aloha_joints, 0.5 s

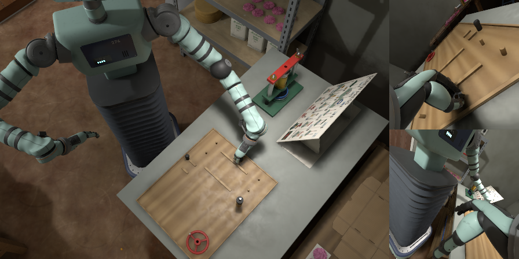R joints 48 71 -53 114 147 -88 -31, 312 -200 286, -27 0 -96, -25 97 7, 81, tips 13 -10 103, 18 89 104, 3 90 105. L joints 25 39 -12 46 103 -71 -62, 467 408 22, 0 1 -100, -60 80 1, 12, tips 13 -26 104, 18 -49 105, 3 -51 105. Torso joints 356. Base. Camera 976 129 1447, -44 8 -89, 28 96 -6
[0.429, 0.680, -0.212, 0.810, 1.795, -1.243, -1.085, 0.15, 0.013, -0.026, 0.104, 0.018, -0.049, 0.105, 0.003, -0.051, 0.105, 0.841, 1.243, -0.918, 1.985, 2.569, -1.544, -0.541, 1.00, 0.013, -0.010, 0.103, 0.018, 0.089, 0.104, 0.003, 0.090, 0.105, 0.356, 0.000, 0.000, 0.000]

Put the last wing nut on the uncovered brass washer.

[0.376, 0.746, -0.209, 0.970, 1.811, -1.282, -0.963, 0.00, 0.014, -0.038, 0.101, 0.017, -0.041, 0.102, 0.003, -0.047, 0.103, 0.841, 1.244, -0.917, 1.986, 2.568, -1.543, -0.541, 1.00, 0.013, -0.010, 0.103, 0.018, 0.089, 0.104, 0.003, 0.090, 0.105, 0.356, 0.000, 0.000, 0.000]
